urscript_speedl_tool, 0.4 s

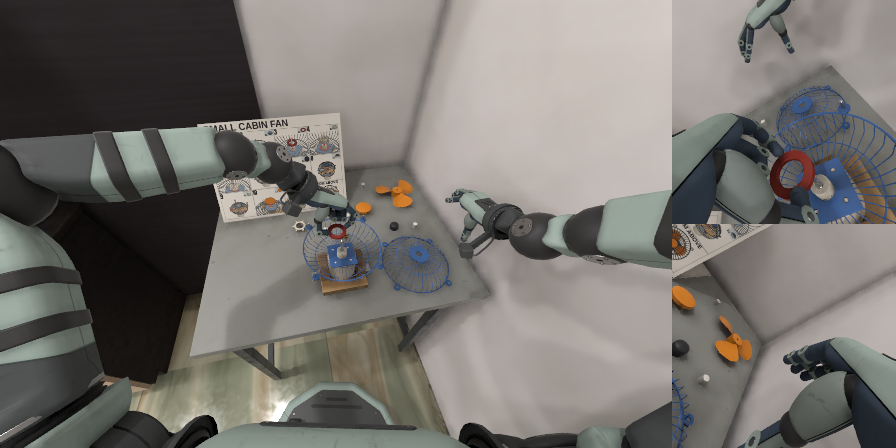R 288 389 363, 7 92 39, -15 -37 92, 81, tips 13 -10 103, 18 89 104, 3 89 105, -11 90 102. L 3 386 318, 12 96 -26, -91 0 -41, 23, tips 14 -15 91, 14 -62 92, 5 -37 53, -8 -36 47. Base. Camera 559, 0 75 66, 100 0 0

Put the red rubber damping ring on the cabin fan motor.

speedl(in_tool([-0.001, 0.000, 0.000, 0.00, 0.00, 0.00]), a=5) # right
rq_move(0) # right
set_thumb([0.000, 0.000, 0.000]) # right
set_index([0.000, 0.000, 0.000]) # right
set_middle([0.000, 0.000, 0.000]) # right
set_ring([0.000, 0.000, 0.000]) # right
speedl(in_tool([0.016, -0.019, 0.023, 0.00, 0.00, 0.00]), a=5) # left
rq_move(231) # left
set_thumb([0.000, 0.000, 0.000]) # left
set_index([0.000, 0.000, 0.000]) # left
set_middle([0.000, 0.000, 0.000]) # left
set_ring([0.000, 0.000, 0.000]) # left
set_base([0.000, 0.000, 0.000])
